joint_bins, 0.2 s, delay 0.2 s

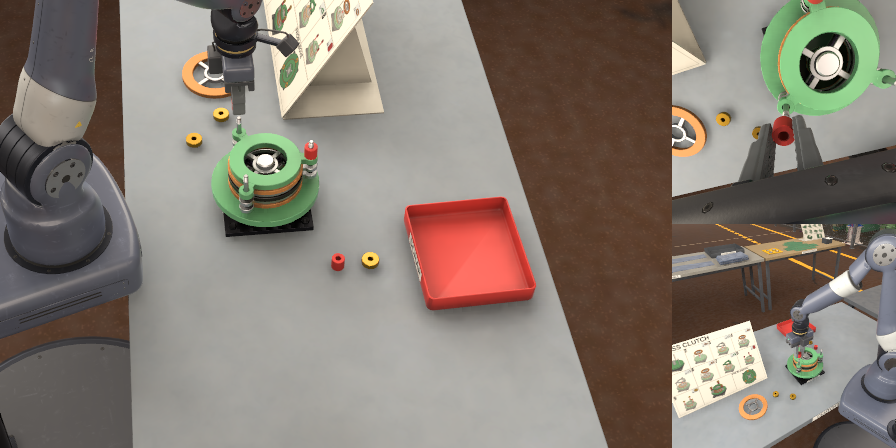R joints -17 24 106 0 49 35, 405 107 976, 1 0 -100, -30 -95 0, 21. Torso joints 541. Base. Camera -95 -1137 2277, 31 56 -77, 90 -44 5

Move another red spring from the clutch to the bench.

117 144 112 128 128 139 0 128 128 128 128
